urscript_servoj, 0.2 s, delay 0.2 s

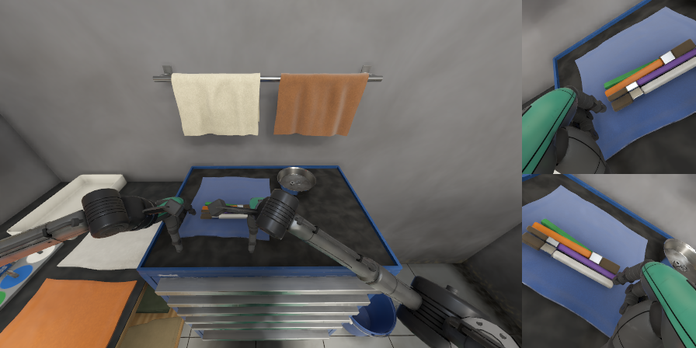R joints 35 21 -55 125 13 -97 66, 392 24 164, 0 18 -98, 100 0 0, 72, tips 15 -12 123, 15 106 124, 7 44 74, -10 40 66, -21 39 59. L joints 22 77 -35 136 45 -61 63, 395 208 161, 0 -18 -98, -100 1 0, 70, tips 15 12 123, 15 -103 125, 6 -44 74, -10 -40 66, -22 -39 59. Torso joints 360. Base. Head 0 36. Camera 100 0 579, 79 0 -61, 0 -100 0
servoj([0.6031, 0.3672, -0.9518, 2.1797, 0.2230, -1.6984, 1.1522]) # right
rq_move(64) # right
set_thumb([0.015, -0.012, 0.123]) # right
set_index([0.015, 0.106, 0.124]) # right
set_middle([0.007, 0.044, 0.074]) # right
set_ring([-0.010, 0.040, 0.066]) # right
set_little([-0.021, 0.039, 0.059]) # right
servoj([0.3863, 1.3416, -0.6095, 2.3815, 0.7860, -1.0627, 1.0957]) # left
rq_move(69) # left
set_thumb([0.015, 0.012, 0.123]) # left
set_index([0.015, -0.103, 0.125]) # left
set_middle([0.006, -0.044, 0.074]) # left
set_ring([-0.010, -0.040, 0.066]) # left
set_little([-0.022, -0.039, 0.059]) # left
set_torso([0.360])
set_base([0.000, 0.000, 0.0000])
set_head([-0.0011, 0.6294])

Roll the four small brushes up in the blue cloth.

servoj([0.5953, 0.3742, -0.9526, 2.1520, 0.2187, -1.6615, 1.1458]) # right
rq_move(130) # right
set_thumb([0.015, 0.003, 0.124]) # right
set_index([0.015, 0.085, 0.125]) # right
set_ring([-0.010, 0.040, 0.065]) # right
set_little([-0.021, 0.039, 0.060]) # right
servoj([0.3878, 1.3009, -0.6252, 2.3419, 0.7571, -1.0565, 1.0750]) # left
rq_move(136) # left
set_thumb([0.015, -0.007, 0.125]) # left
set_index([0.015, -0.086, 0.126]) # left
set_little([-0.021, -0.039, 0.059]) # left
set_base([0.000, 0.000, -0.0004])
set_head([-0.0031, 0.6291])
